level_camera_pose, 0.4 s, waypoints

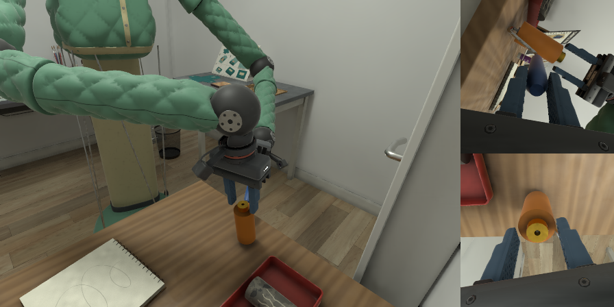R 38 347 423, 13 99 7, -82 7 56, 44. L 78 396 579, -20 13 -97, 17 -97 -16, 23. Base. Camera 472, 2 48 88, 100 -3 0
R510587356513599507418507556044 L520599395480513403517403484023 B500500500

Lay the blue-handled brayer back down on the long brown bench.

R499575355521598497406521528044 L520599395480513403517403484014
